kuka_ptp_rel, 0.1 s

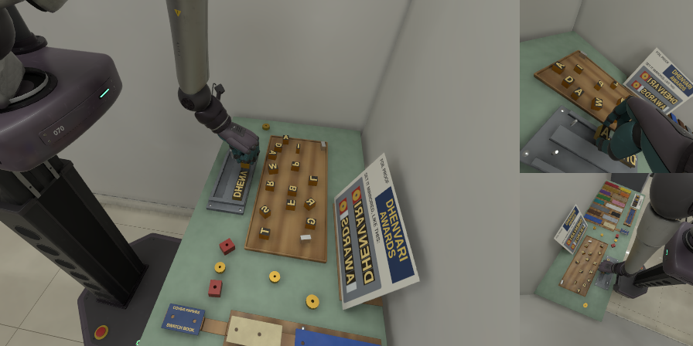R joints -34 67 11 116 43 -46 -10, 389 241 66, 0 0 -100, 100 5 0, 10, tips 15 30 125, 15 65 126, 7 45 65, -10 41 58, -22 41 52. Torso joints 867. Base. Camera 546 -294 610, -14 67 -73, 98 22 1

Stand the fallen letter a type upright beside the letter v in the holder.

PTP_REL {A1 -0.21, A2 0.32, A3 -0.04, A4 -0.11, A5 0.07, A6 -0.38, A7 0.08}
GRIP(0.0)
